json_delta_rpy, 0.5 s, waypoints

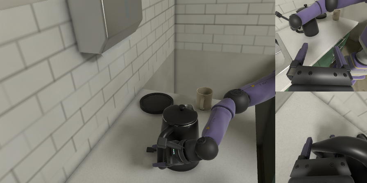R 576 -192 102, 59 -64 -50, -35 -75 56, 48. L 323 117 203, 6 -97 -22, -97 -1 -23, 68. Camera 780 282 649, -28 -82 -50, -93 36 -8

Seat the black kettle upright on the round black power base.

{"right": {"position": {"x": -2.0, "y": -0.8, "z": 40.1}, "rotation": {"roll": 0.5, "pitch": 2.9, "yaw": 0.1}, "grip": 0.65}, "left": {"position": {"x": -1.0, "y": -0.7, "z": 0.4}, "rotation": {"roll": 0.0, "pitch": -0.1, "yaw": 0.0}}}
